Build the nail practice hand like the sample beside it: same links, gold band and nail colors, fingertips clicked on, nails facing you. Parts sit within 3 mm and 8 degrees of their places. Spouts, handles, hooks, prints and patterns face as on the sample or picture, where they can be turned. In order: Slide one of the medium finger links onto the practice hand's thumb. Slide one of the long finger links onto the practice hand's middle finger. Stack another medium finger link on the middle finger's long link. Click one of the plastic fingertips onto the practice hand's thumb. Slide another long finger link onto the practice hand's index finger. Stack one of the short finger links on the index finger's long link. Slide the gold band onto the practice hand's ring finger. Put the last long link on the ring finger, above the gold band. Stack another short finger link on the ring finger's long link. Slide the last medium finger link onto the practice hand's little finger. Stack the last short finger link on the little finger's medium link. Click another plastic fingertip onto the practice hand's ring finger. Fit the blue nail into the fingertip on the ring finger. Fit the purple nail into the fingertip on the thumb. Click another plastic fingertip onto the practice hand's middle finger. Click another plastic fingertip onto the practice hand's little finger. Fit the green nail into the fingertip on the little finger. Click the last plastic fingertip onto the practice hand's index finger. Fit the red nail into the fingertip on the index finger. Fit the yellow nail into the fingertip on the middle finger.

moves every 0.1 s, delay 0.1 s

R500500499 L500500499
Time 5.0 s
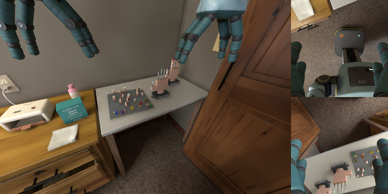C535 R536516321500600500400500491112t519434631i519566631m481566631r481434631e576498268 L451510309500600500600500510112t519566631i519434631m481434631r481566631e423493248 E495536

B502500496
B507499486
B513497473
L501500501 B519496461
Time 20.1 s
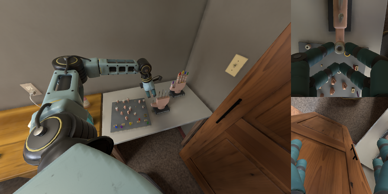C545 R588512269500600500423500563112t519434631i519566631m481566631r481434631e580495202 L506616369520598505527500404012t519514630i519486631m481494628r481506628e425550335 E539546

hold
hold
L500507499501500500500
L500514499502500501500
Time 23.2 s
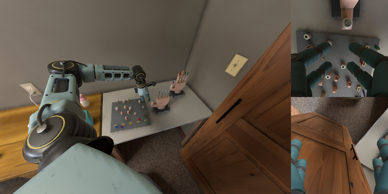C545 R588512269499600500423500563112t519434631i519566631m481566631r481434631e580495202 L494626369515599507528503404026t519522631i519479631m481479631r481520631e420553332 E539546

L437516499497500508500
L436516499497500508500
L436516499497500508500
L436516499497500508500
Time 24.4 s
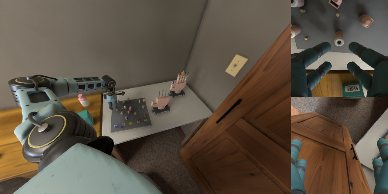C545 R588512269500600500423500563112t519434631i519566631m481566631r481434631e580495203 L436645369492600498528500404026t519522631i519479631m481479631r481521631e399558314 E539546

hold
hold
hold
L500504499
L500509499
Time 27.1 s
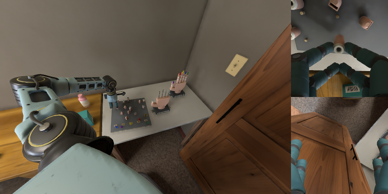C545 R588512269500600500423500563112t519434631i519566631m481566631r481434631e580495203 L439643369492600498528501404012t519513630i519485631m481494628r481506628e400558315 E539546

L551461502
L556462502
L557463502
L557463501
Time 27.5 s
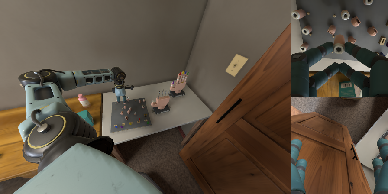C545 R588512269500600500423500563112t519434631i519566631m481566631r481434631e580495203 L456630370491600498528501404012t519513630i519485631m481494628r481506628e404556320 E539546

Re501500501 L557463501e534486527
L557463501
L557462502
L558462502
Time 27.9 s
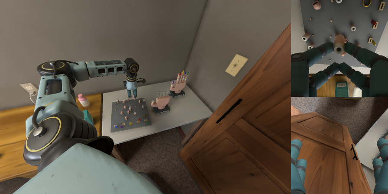C545 R588512269500600500423500563112t519434631i519566631m481566631r481434631e580495202 L476617371491600498528501404012t519513630i519485631m481494628r481506628e415552329 E539546

L558463502
L557463501
L557463501500500499500
L557464501
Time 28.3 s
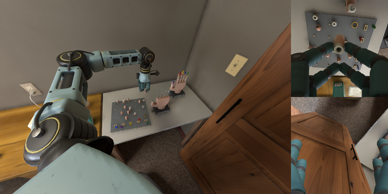C545 R588512269500600500423500563112t519434631i519566631m481566631r481434631e580495202 L495604372491600498528500404012t519513630i519485631m481494628r481506628e431546337 E539546

L557466501
L555470501
L546478501
L534486500e536491498
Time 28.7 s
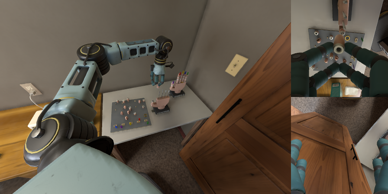C545 R588512269500600500423500563112t519434631i519566631m481566631r481434631e580495202 L515593373491600497528500404012t519513630i519485631m481494628r481506628e449541340 E539546

L519493499
hold
hold
hold
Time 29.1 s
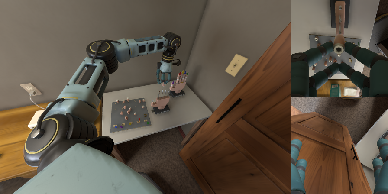C545 R588512269500600500423500563112t519434631i519566631m481566631r481434631e580495202 L522591373491600498528500404012t519513630i519485631m481494628r481506628e458539339 E539546

hold
hold
hold
hold
L499500499
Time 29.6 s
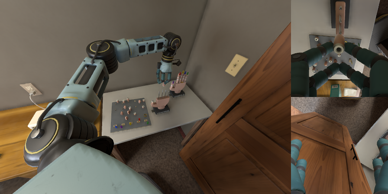C545 R588512269500600500423500563112t519434631i519566631m481566631r481434631e580495202 L522591373492600498528500404012t519513630i519485631m481494628r481506628e458539339 E539546

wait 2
L499506499501500501500
L499512498
L499517498502500502500
L499518498
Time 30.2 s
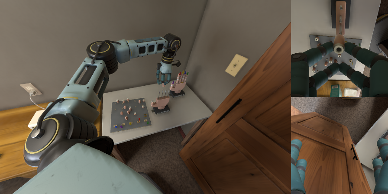C545 R588512269500600500423500563112t519434631i519566631m481566631r481434631e580495202 L522593374491600499528501404012t519513630i519485631m481494628r481506628e458540339 E539546

L500516498502500501500
L500515498
L499519498
L499524499
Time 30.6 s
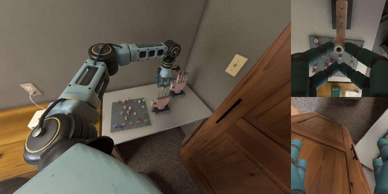C545 R588512269500600500423500563112t519434631i519566631m481566631r481434631e580495202 L522599373489599501528503404012t519513630i519485631m481494628r481506628e458542340 E539546

L499529499
L499531499
L499532500
L499532500
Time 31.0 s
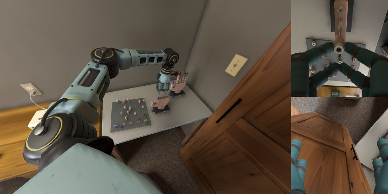C545 R588512269500600500423500563112t519434631i519566631m481566631r481434631e580495202 L522608373489599501528504404012t519513630i519485631m481494628r481506628e458546340 E539546

L499526500
L499519499
L500511499
hold
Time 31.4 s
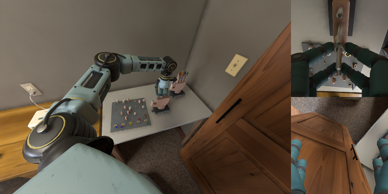C545 R588512269499600500423500563112t519434631i519566631m481566631r481434631e580495202 L522618373489599501528504404012t519514630i519485631m481494628r481506628e459550341 E539546

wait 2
L499501500
hold
L499500500t500495498i500508497m500503498r500497498
L499499500t500499500i500499500m500501500r500501500
Lt500502500i500498500m500498500r500502500
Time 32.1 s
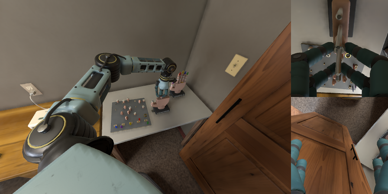C545 R588512269499600500423500563112t519434631i519566631m481566631r481434631e580495203 L522619373490599501528504404013t519514630i519485631m481493628r481506628e459550341 E539546

Lt500504500i500496500m500496500r500504500
L500496499t500506500i500494500m500491501r500508501
L500489499t500507500i500495500m500490502r500510502
L500477498t500504500m500490502r500510502
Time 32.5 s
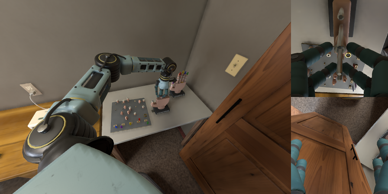C545 R588512269500600500423500563112t519434631i519566631m481566631r481434631e580495202 L522618373490599501528504404022t519519630i519481631m481488628r481512628e459550341 E539546

L499464498t500501500m500493502r500507502
L498459499m500495502r500505502
L495460499
L489469501t500500501
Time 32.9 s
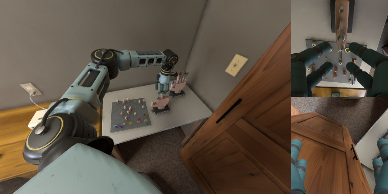C545 R588512269500600500423500563112t519434631i519566631m481566631r481434631e580495202 L521607373490599501528504404027t519522630i519479631m481480631r481520631e457546340 E539546

L480479502500499500500e485490499
L473490504500498500500
L469499505499498500500
L464507506499497500500
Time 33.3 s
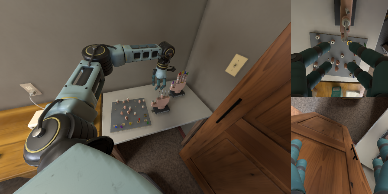C545 R588512269499600500423500563112t519434631i519566631m481566631r481434631e580495202 L515600375490600501529504404027t519522631i519479631m481479631r481521631e452542340 E539546

L458516507499496500500
L451523508499496500500
L447528509499495500500
L444530509500495500500
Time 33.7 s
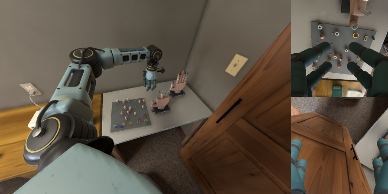C545 R588512269499600500423500563112t519434631i519566631m481566631r481434631e580495202 L500606377491600499533502406027t519522631i519479631m481479631r481521631e441545339 E539546

L444530509500495500500
L443530509500495500500
L444530509499495500500
L444530509499495500500
